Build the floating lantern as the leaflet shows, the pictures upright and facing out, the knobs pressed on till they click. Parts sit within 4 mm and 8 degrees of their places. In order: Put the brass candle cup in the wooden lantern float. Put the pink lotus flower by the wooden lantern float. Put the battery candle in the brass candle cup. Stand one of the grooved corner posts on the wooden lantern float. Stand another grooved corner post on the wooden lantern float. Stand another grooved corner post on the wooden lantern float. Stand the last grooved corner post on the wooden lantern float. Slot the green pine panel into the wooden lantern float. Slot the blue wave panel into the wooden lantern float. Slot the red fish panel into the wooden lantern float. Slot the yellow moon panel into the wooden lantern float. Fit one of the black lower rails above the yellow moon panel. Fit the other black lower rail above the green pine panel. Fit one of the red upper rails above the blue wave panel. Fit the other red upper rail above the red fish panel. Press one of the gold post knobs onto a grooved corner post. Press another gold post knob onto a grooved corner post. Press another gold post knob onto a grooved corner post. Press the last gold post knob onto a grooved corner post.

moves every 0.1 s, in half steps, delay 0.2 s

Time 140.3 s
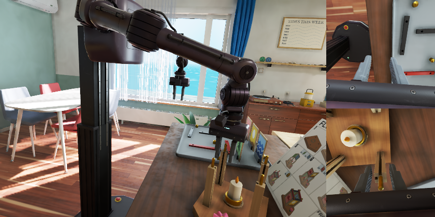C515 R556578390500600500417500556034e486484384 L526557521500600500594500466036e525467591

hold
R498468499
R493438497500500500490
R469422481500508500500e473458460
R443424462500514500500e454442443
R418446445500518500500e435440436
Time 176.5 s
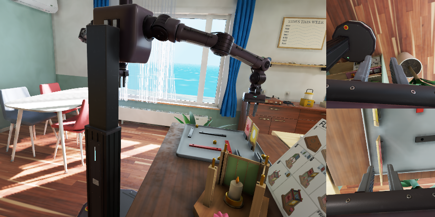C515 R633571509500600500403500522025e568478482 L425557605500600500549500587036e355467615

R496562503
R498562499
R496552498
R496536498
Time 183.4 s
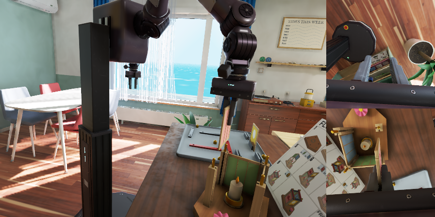C515 R548545378500600500416500555004e496427407 L447557595500600500570500571036e384467623

hold
R499500502
hold
hold
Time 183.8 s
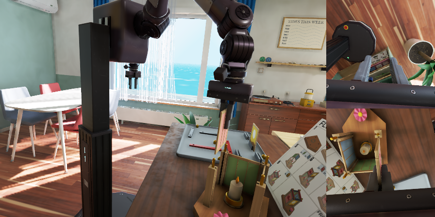C515 R547546377500600500416500555004e496427407 L448557595500600500570500571036e384467623

hold
R496502498500502500500
R496506498
R498508499
R498508499
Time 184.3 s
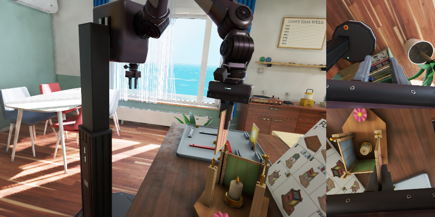C515 R547547377500600500417500556004e496428407 L448557595500600500570500571036e384467623

R496508500
R496508500
R497508501
R497508501
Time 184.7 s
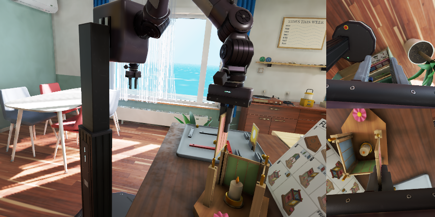C515 R547549377500600500417500556004e497429406 L448557595500600500570500571036e384467623

R496508500
R496508498
R496508498
R497508501
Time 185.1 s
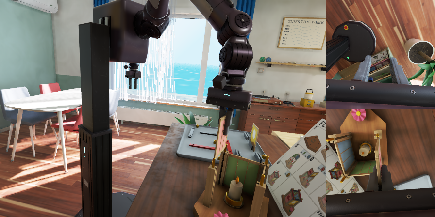C515 R547551377500600500417500556004e498430406 L448557595500600500570500571036e384467623

R497510501
R496510498
R496508498
R497508501
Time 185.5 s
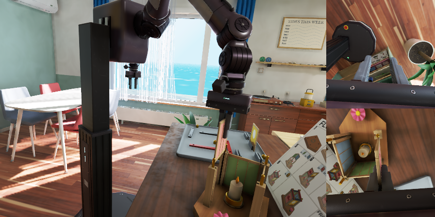C515 R547554377500600500417500556004e499432405 L448557595500600500570500571036e384467623

R497508501
R497508501
R496508500
R496508500
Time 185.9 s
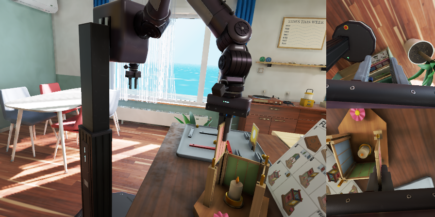C515 R547556377500600500417500556004e499433405 L448557595500600500570500571036e384467623

hold
hold
hold
R496524498
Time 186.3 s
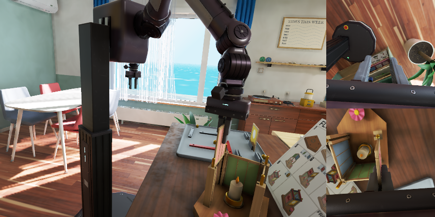C515 R547557377500600500417500556004e500434404 L448557595500600500570500571036e384467623

R496552498
R500566500
R498568499
R497566501
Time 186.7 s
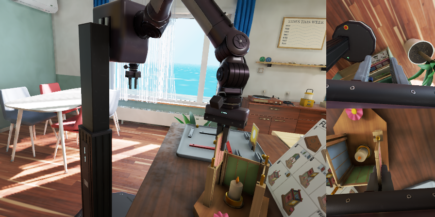C515 R547565377500600500417500556004e502438403 L448557595500600500570500571036e384467623

R497560501
R496550500
R496540500
R496528498
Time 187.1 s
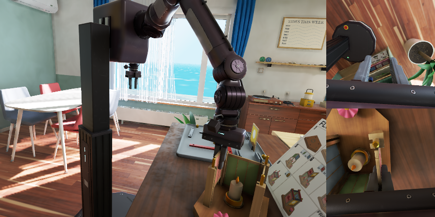C515 R547580377500600500417500556004e508448402 L448557595500600500570500571036e384467623

R498518499
R497508501
hold
R497498501
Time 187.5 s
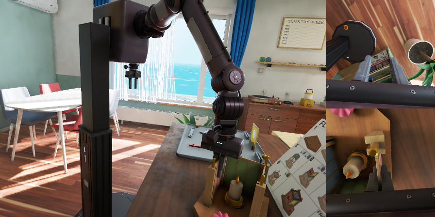C515 R547586377500600500417500556004e511453402 L448557595500600500570500571036e383467623

hold
R498498499500500500521
hold
hold
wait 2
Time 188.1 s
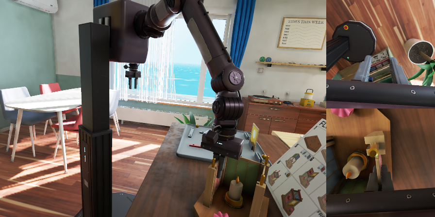C515 R547586377500600500417500556004e511453402 L448557595500600500570500571036e383467623

hold
hold
hold
R497484501
R497462501
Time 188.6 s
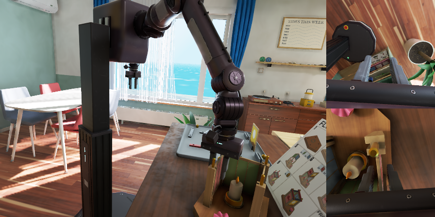C515 R547586377500600500417500556025e511453402 L448557595500600500570500571036e383467623

R497428505500496500500
R505402513500494500500e464434505
R521398535500494500500e471436510
R541412557500492500500e489450514
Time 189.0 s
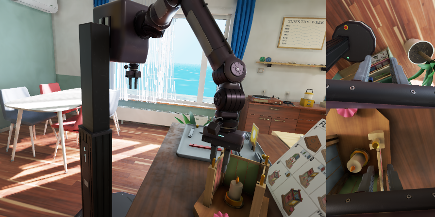C515 R548574378500600500416500554025e505443403 L448557595500600500570500571036e383467623

R559450580502490501500
R571486592502490501500
R577506599500490500500
R575510598500492500500
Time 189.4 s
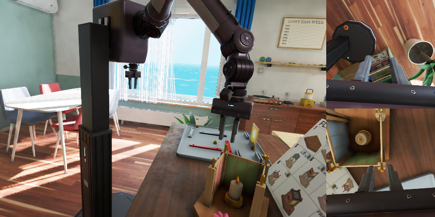C515 R558559392500600500412500548025e508437405 L447557595500600500570500571036e384467623

R572510599502492501500
R570508598500490500500
R570508598501488498500e562544519
R573508597501490498500e566552525
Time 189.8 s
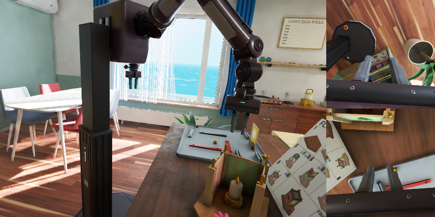C515 R574561411500600500410500543025e517441407 L448557595500600500570500571036e384467623

R573508597500490500500e570556534
R573510597500490500500e568558539
R574508600501490498500
R572508599500490500500
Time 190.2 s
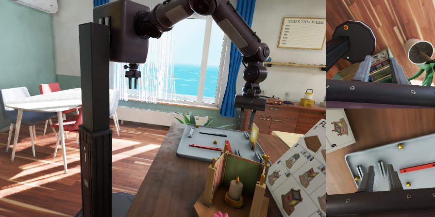C515 R590563432500600500407500535025e532452413 L448557595500600500570500571036e383467623

R570508598498490499500
R571508596498492499500
R571508596501492498500
R567512592501492498500e557546612
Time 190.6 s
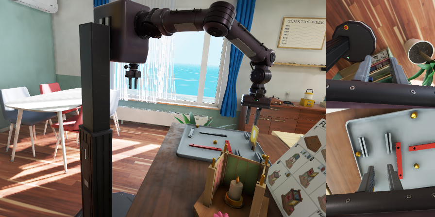C515 R607566454500600500404500528025e546466425 L448557595500600500570500571036e383467623

R553516574498494499500
R538514554
R517512524
R503506504
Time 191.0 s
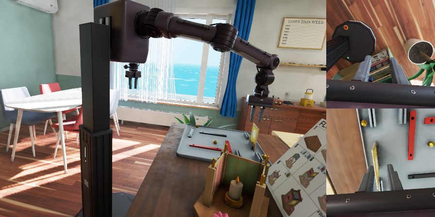C515 R624570476499600500403499523025e559478452 L448557595500600500570500571036e383467623

R497502496
hold
hold
hold
